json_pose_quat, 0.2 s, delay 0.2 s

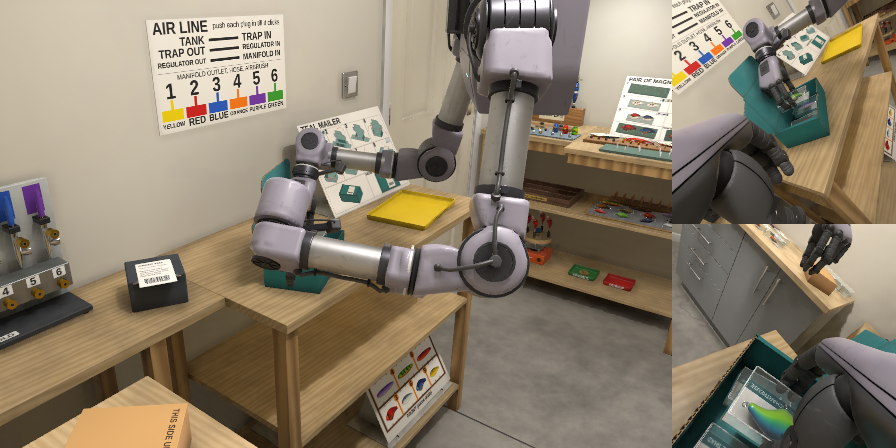R 422 -113 94, 0 0 -100, 18 98 0, 50, tips 15 13 125, 23 78 125, 5 78 125, -12 42 56, -28 40 51. L 391 209 163, 4 -14 -99, -29 95 -14, 31, tips 15 -23 125, 23 -70 126, 5 -70 125, -11 -40 66, -27 -38 59. Base. Camera 186 1119 638, 12 -92 -38, -99 -13 0
{"right": {"position": [0.422, -0.113, 0.094], "rotation": [0.001, -0.090, -0.996, 0.002], "gripper": 0.050, "thumb": [0.015, 0.013, 0.125], "index": [0.023, 0.078, 0.125], "middle": [0.005, 0.078, 0.125], "ring": [-0.012, 0.042, 0.056], "little": [-0.028, 0.040, 0.051]}, "left": {"position": [0.391, 0.209, 0.163], "rotation": [0.010, -0.148, 0.986, -0.070], "gripper": 0.031, "thumb": [0.015, -0.023, 0.125], "index": [0.023, -0.070, 0.126], "middle": [0.005, -0.070, 0.125], "ring": [-0.011, -0.040, 0.066], "little": [-0.027, -0.038, 0.059]}, "base": [0.000, 0.000, 0.000]}

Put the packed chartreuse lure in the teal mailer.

{"right": {"position": [0.423, -0.111, 0.054], "rotation": [0.000, -0.088, -0.996, 0.002], "gripper": 0.035, "thumb": [0.017, 0.037, 0.121], "index": [0.022, 0.064, 0.124], "middle": [0.005, 0.066, 0.122], "ring": [-0.011, 0.041, 0.057], "little": [-0.027, 0.040, 0.051]}, "left": {"index": [0.022, -0.070, 0.126]}}
